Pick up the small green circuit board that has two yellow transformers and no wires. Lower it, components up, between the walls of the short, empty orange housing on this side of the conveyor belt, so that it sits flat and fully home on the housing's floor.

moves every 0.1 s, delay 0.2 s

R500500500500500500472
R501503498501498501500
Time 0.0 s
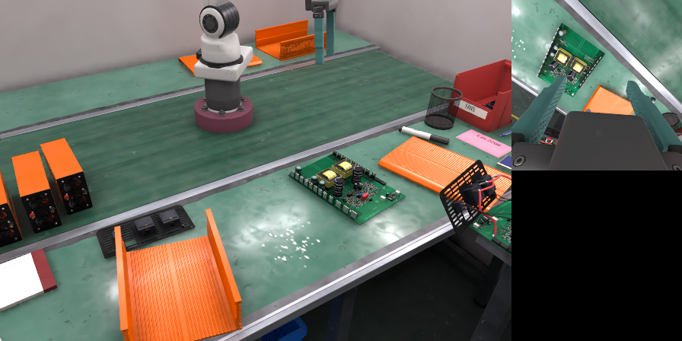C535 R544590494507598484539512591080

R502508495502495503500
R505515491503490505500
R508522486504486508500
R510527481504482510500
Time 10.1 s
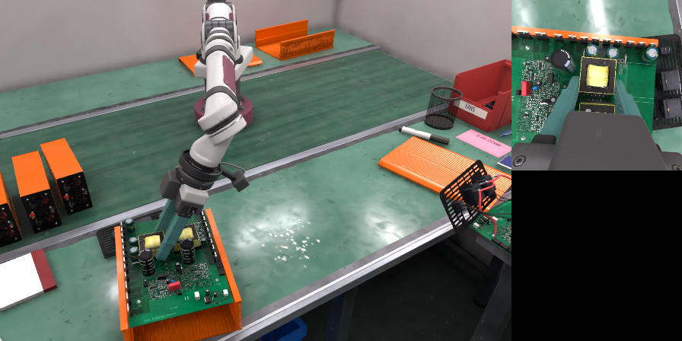C535 R462633386454588486471500596043

R500510500
R500511500
R501512499
R501513499
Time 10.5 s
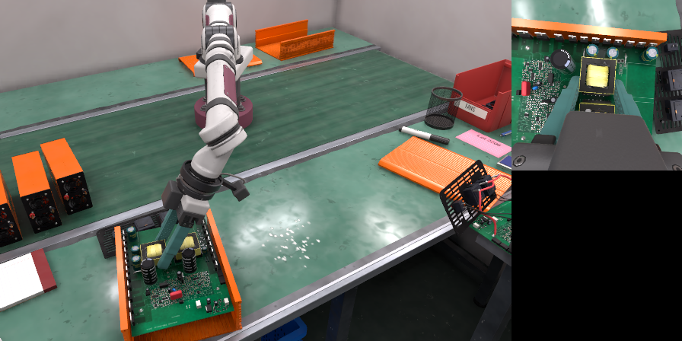C535 R462639386454588486471500596043

R501514500
R501512499
R501510499
R500507499
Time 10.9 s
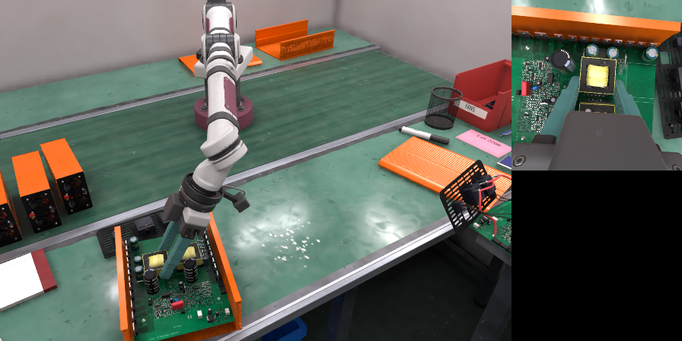C535 R462645386454588486471500596043

R500505500
R500503499
R501502499
hold
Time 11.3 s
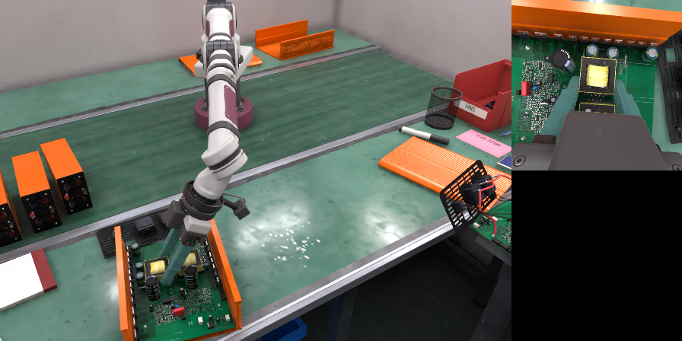C535 R462648386454588486471500596043

hold
R500498500
hold
hold
hold
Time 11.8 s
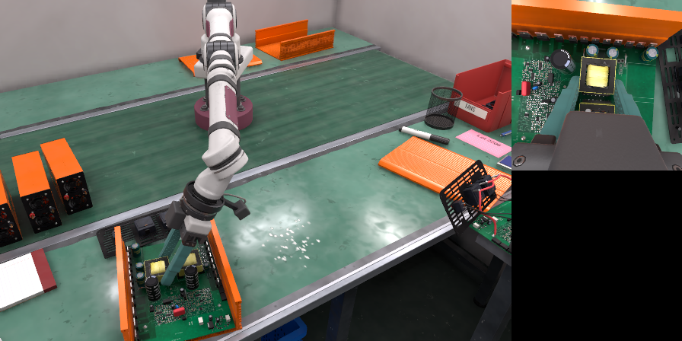C535 R462648386454588486471500596043

R500500499500500500510
hold
hold
hold
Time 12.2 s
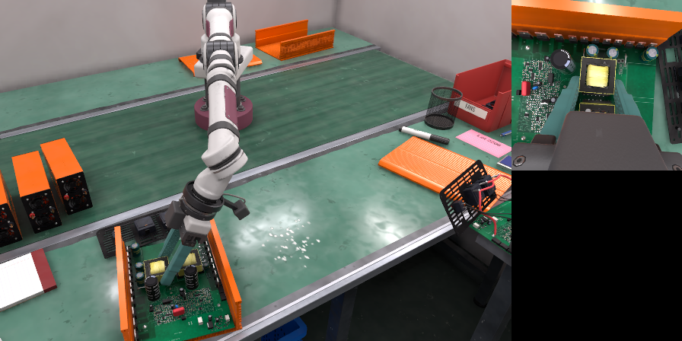C535 R462648386454588486471500596053

hold
R502499500
R504496501
R509486503
R514474504
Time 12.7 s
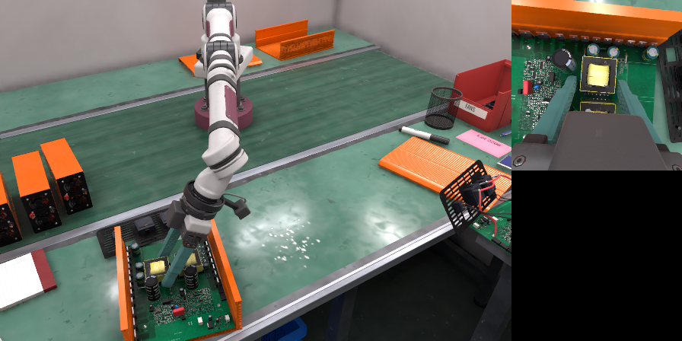C535 R463647386454588486471500596053

R518464505
R520459506
R518455507
R515454506
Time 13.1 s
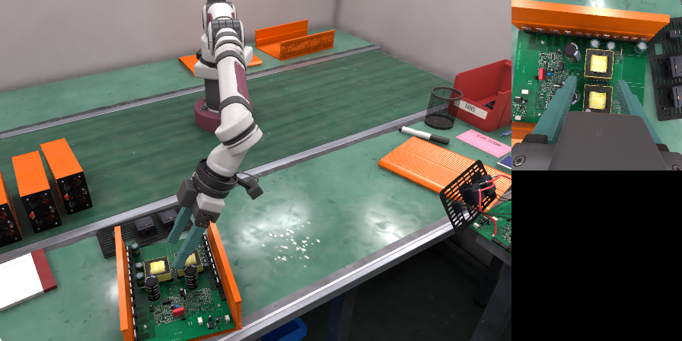C535 R469635387454588486471500596053

R510461505
R507472503
R503484501500500500500
hold
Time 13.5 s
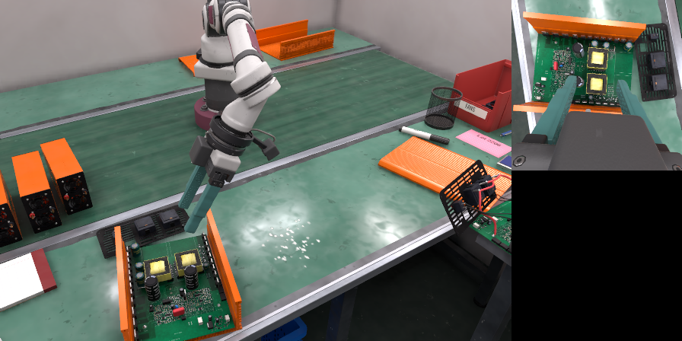C535 R475617390454588486471500596053

hold
hold
R500500501
hold
R500500500
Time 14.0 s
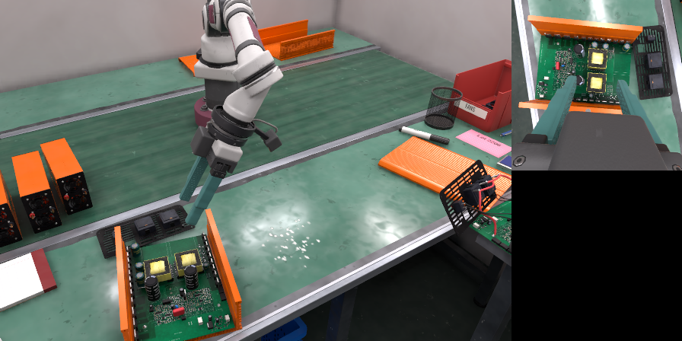C535 R475615390454588486471501596053

hold
hold
hold
hold
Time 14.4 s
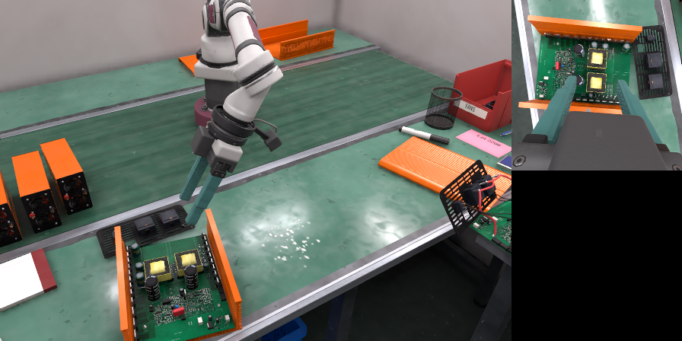C535 R475615390454588486471501596053

hold
hold
hold
hold
